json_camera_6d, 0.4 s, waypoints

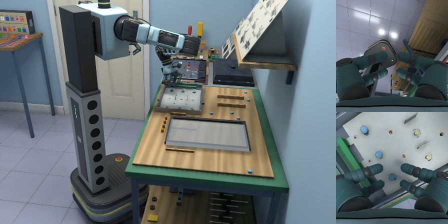R 39 -147 1805, 30 92 23, -60 37 -71, 28, tips 19 -22 109, 19 22 109, -19 23 109, -19 -23 109. L -247 -384 2115, -2 88 47, 99 -4 11, 15, tips 19 16 109, 19 -15 109, -19 -15 109, -19 16 109. Base. Camera 777, 2 -88 -47
{"right": {"position": [0.039, -0.147, 1.805], "rotation": [0.740, -0.078, -0.668, -0.600, 0.373, -0.708], "gripper": 0.028, "thumb": [0.019, -0.022, 0.109], "index": [0.019, 0.022, 0.109], "middle": [-0.019, 0.023, 0.109], "ring": [-0.019, -0.023, 0.109]}, "left": {"position": [-0.247, -0.384, 2.115], "rotation": [-0.112, -0.469, 0.876, 0.994, -0.037, 0.107], "gripper": 0.015, "thumb": [0.019, 0.016, 0.109], "index": [0.019, -0.015, 0.109], "middle": [-0.019, -0.015, 0.109], "ring": [-0.019, 0.016, 0.109]}, "base": [0.000, 0.000, 0.000]}

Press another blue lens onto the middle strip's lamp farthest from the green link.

{"right": {"position": [0.039, -0.147, 1.804], "rotation": [0.740, -0.077, -0.668, -0.600, 0.374, -0.708], "gripper": 0.028, "thumb": [0.019, -0.022, 0.110], "index": [0.019, 0.022, 0.109], "middle": [-0.019, 0.023, 0.109], "ring": [-0.019, -0.023, 0.109]}, "left": {"position": [-0.248, -0.384, 2.112], "rotation": [-0.112, -0.472, 0.875, 0.994, -0.038, 0.107], "gripper": 0.015, "thumb": [0.019, 0.016, 0.109], "index": [0.019, -0.015, 0.109], "middle": [-0.019, -0.016, 0.109], "ring": [-0.019, 0.016, 0.109]}, "base": [-0.048, -0.048, 0.002]}
